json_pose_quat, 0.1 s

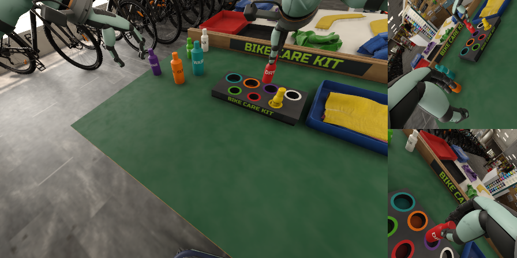R 706 -84 135, 0 0 -100, 97 -23 0, 11, tips 13 28 104, 17 51 105, 3 52 105. L 606 276 176, 0 0 -100, -76 65 0, 43, tips 12 -12 105, 18 -67 105, 3 -67 105. Base. Camera 274 22 357, 58 20 -79, 21 -97 -8
{"right": {"position": [0.706, -0.084, 0.135], "rotation": [0.001, -0.785, -0.620, 0.001], "gripper": 0.011, "thumb": [0.013, 0.028, 0.104], "index": [0.017, 0.051, 0.105], "middle": [0.003, 0.052, 0.105]}, "left": {"position": [0.606, 0.276, 0.176], "rotation": [0.002, 0.421, -0.907, 0.001], "gripper": 0.043, "thumb": [0.012, -0.012, 0.105], "index": [0.018, -0.067, 0.105], "middle": [0.003, -0.067, 0.105]}, "base": [0.000, 0.000, 0.000]}

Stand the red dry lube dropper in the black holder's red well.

{"right": {"position": [0.683, -0.066, 0.133], "rotation": [0.001, -0.772, -0.635, 0.002], "gripper": 0.000, "thumb": [0.015, 0.043, 0.099], "index": [0.017, 0.041, 0.102], "middle": [0.004, 0.048, 0.103]}, "base": [0.000, 0.000, 0.001]}
